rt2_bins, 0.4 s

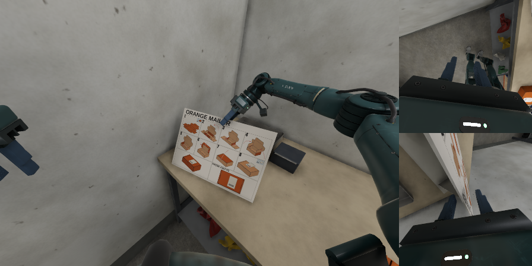R 587 -248 1102, 2 65 -76, -63 59 50, 46. L 365 284 1210, 0 0 -100, 2 -100 1, 40. Base. Camera 114 -21 1427, 78 -19 -60, -24 -97 0

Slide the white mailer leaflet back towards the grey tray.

0 128 128 128 128 128 128 242 128 128 128 128 128 128 161 128 128 128
